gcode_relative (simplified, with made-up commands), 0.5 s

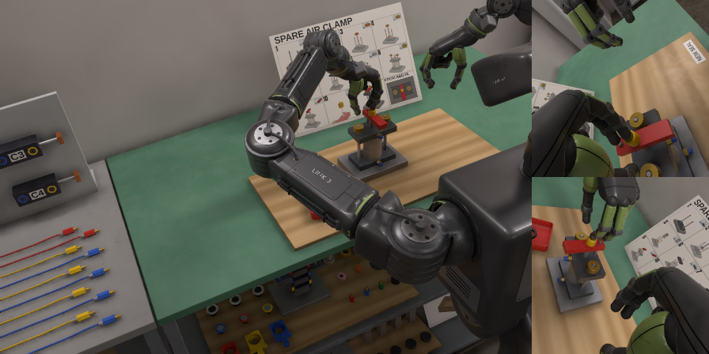R 483 -168 224, -12 12 -99, 71 71 0, 36, tips 15 22 125, 24 73 126, 7 72 125, -10 40 66, -21 39 59. L 528 22 199, 0 -1 -100, -20 98 -1, 27, tips 15 -25 124, 23 -66 124, 6 -68 126, -10 -40 66, -22 -39 59. Base. Camera -442 588 910, 75 -22 -63, -38 -92 -12

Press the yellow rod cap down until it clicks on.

T1 G91 G1 X1.0 Y0.0 Z-0.5 A0.0 B0.0 C0.0 S36.1
T2 G91 G1 X-0.8 Y6.5 Z30.0 A-0.4 B0.7 C1.6 S43.4
T2 M100 (thumb) 0.0 5.9 0.0
T2 M100 (index) 0.9 -11.6 0.5
T2 M100 (middle) 1.0 -6.1 0.0
